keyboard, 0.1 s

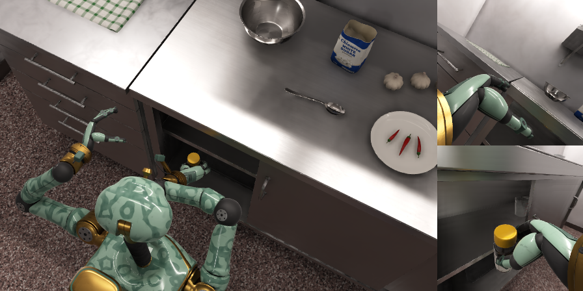R -46 1384 651, -4 74 67, 100 0 6, 36, tips 13 15 105, 18 63 105, 3 63 105. L -259 1215 695, 94 10 33, 32 8 -94, 81, tips 13 10 103, 18 -89 104, 3 -89 105. Camera 2114, 2 89 46, 100 -2 0

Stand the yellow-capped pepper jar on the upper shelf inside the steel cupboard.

R> f9 x15 L> f9
